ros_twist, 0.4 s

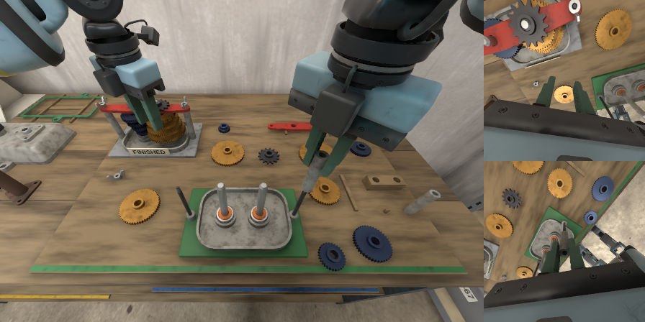R 386 -108 206, -1 0 -100, -70 -71 0, 17. L 538 194 162, 0 0 -100, -51 -86 0, 35. Base. Head 0 49. Camera 220 0 395, 66 0 -75, 0 -100 0

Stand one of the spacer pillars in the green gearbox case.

right_twist: {linear: {x: 0.000, y: 0.000, z: -0.043}, angular: {x: 0.00, y: 0.01, z: 0.00}}
right_gripper: {position: 0.000}
left_twist: {linear: {x: 0.000, y: 0.000, z: 0.000}, angular: {x: 0.00, y: 0.00, z: 0.00}}
left_gripper: {position: 0.035}
cmd_vel: {linear: {x: 0.000, y: 0.000}, angular: {z: 0.000}}
head: {pan: 0.00, tilt: 0.00}
